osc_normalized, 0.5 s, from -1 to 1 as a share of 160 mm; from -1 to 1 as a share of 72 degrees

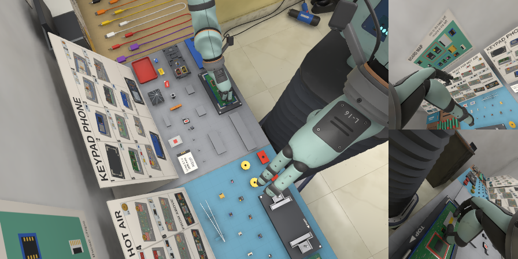R 269 -287 13, 0 0 -100, 34 94 0, 10, tips 14 23 89, 15 56 89, 5 36 63. L 469 -28 463, 0 0 -100, -100 0 0, 81, tips 13 10 103, 18 -89 104, 3 -90 105. Base. Camera 614 -52 799, -23 -25 -94, -71 70 -1

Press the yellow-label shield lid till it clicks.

[0.003, 0.002, -0.014, 0.000, 0.000, 0.000, 1.00, 0.000, 0.046, -0.020, 0.007, -0.033, -0.017, 0.000, 0.000, -0.026, 0.004, 0.008, -0.001, 0.000, 0.000, 0.000, -1.00, 0.000, 0.000, 0.000, 0.000, 0.000, 0.000, 0.000, 0.000, 0.000, 0.000, 0.000, 0.000]
